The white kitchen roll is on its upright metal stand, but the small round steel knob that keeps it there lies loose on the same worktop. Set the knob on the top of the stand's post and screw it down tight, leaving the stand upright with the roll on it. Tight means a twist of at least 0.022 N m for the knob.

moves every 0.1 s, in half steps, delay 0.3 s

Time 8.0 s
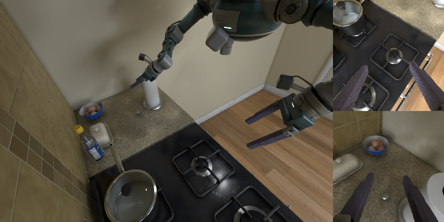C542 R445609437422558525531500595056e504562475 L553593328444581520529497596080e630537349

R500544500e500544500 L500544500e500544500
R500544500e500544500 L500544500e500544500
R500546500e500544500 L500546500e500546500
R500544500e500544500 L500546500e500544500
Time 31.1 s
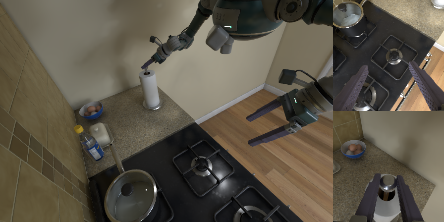C542 R457598466423557529535500594030e521578499 L553589328444581520529497596080e631535348

hold
hold
R500500500
hold
hold
hold
R501500502500500500513
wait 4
R499502498497490497500
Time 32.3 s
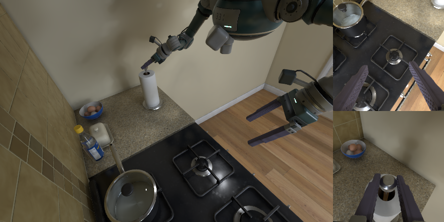C542 R456598466423557529535499594040e521578499 L552589328444581520529497596080e631535348

R501502498495474489500
R501504496496458478500
R501506496497448468500
R500508494498442459500
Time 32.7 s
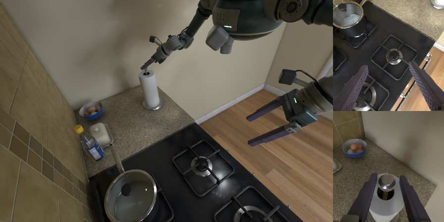C542 R456599466423559523528500596043e521577503 L553589328444581520529497596080e630535348

R502508493501440454500
R505508494506442450500
R507506496510444449500
R507506496514446450500e454466478
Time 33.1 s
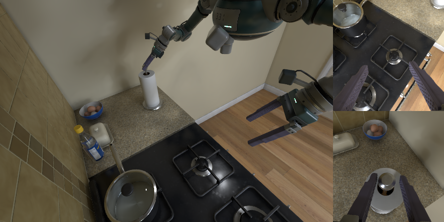C542 R456600465434575498496499600043e519572513 L553589328444581520529497596080e630535348

R510506497519446451500e449464461
R511506497524450453500e444456452
R508504500525454459500e447450449
R507504502522464468500e457458454
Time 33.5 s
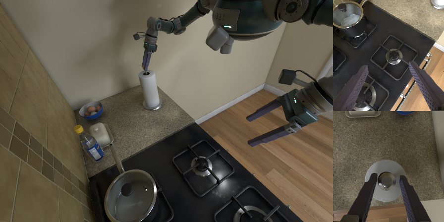C542 R457601464467593486459499591043e512562515 L552589328444581520529497596080e631535348

R504500501516474478500e470460469
R504500501513482488500e475450487
R501500502508490493500e483452499
hold
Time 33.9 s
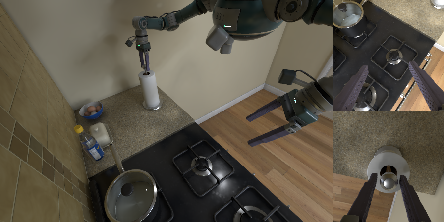C542 R459602464495600496434500575043e502554506 L552589328444581519529497596080e630535348

hold
hold
R498500499
R496500499500500500460e498490501
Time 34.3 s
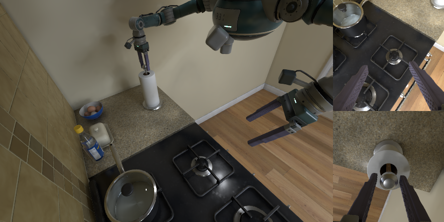C542 R459602465500600500430500571043e498546504 L552589328444581520529497596080e631535348

R497500497500500500460e495488497
R498498499500500500460
R500500500
hold
R500500500500500500466
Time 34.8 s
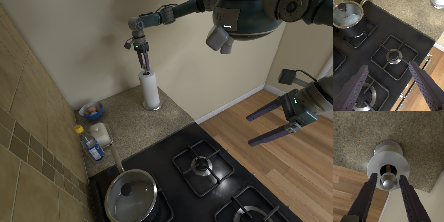C542 R459602464500600500430500571043e497544504 L552589328444581520529497596080e631535348

R500500500
hold
R500500500500504500500
R500500500500526500500
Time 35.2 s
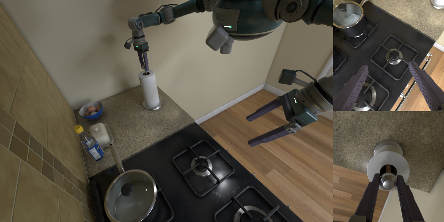C542 R459602464500600500430500571031e497544504 L552589328444581520529497596080e631535348

R500500500500550500500
R500500500498578501500
R500500500498594501500
R500500500500606500500
R500500500500608500500
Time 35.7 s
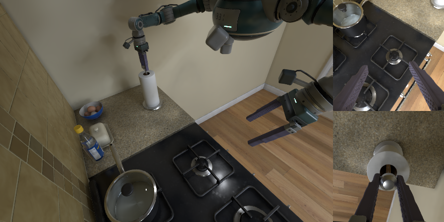C542 R459602464500600500443500582031e497544504 L552589328444581520529497596080e631535348

R500500500498608501500
R501500502500606500500
R501500502500608500500
R501500502498608501500
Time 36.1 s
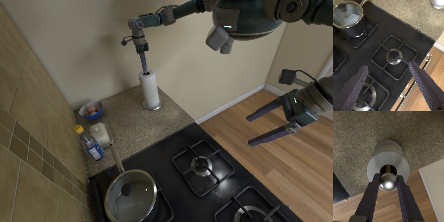C542 R458602465500600500516500599031e498546503 L553589328444581520529497596080e631535348

R501500502500608500500
R500500500500606500500
R500500500500606500500
R501500502500608500500
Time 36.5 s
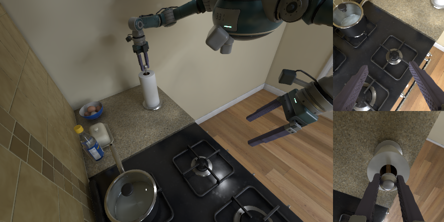C542 R459602465500600500578500562031e498548503 L552589328444581520529497596080e631535348

R502500501500608500500e500502500
R502500501500608500500
R502500499500608500500
R502500499500606500500
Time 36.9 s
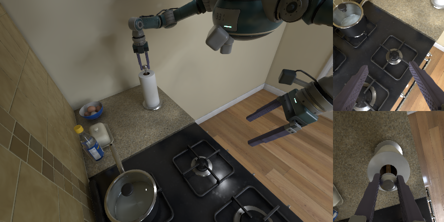C542 R459602465500600500600500503031e499549502 L552589328444581520529497596080e631535348

R500500500500606500500
R500500500500606500500
R500500500500606500500
R502500499500608500500
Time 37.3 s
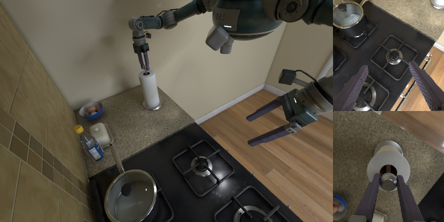C542 R459602465500600500570500428031e499551502 L552589328444581520529497596080e631535348

R502500499500608500500
R502500499500608500500
R500500500500606500500
R500500500500608500500
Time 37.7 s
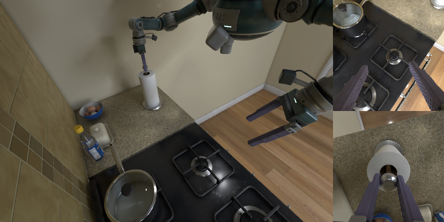C542 R459602465500600500513500401031e500552501 L552589328444581520529497596080e631535348

R500500500500608500500e500500500
R500500500500604500500
R500500500500598500500
R500500500500588500500e498496501
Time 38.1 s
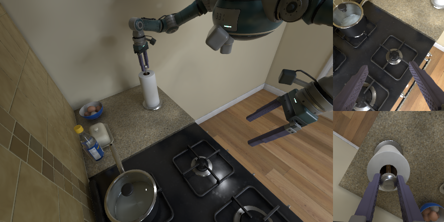C542 R459602464500600500435500424031e500555499 L552589328444581520529497596080e630535348

R500500500500570500500
R500500500500552500500
R500500500500530500500
hold
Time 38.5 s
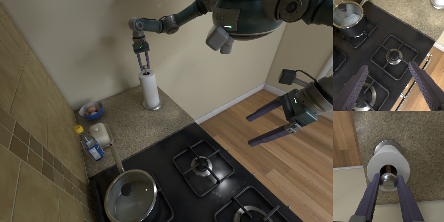C542 R459603464500600500402500478031e500554499 L552589328444581520529497596080e631535348

hold
hold
R500500500500498500512
hold
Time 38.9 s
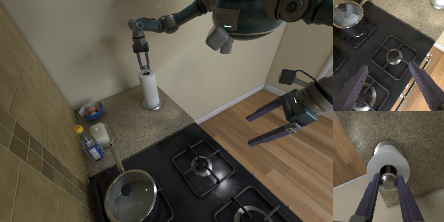C542 R459603464500600500400500496031e500555499 L552589328444581520529497596080e630535348

R500500500500500500500
hold
hold
hold
R500500500500486500500
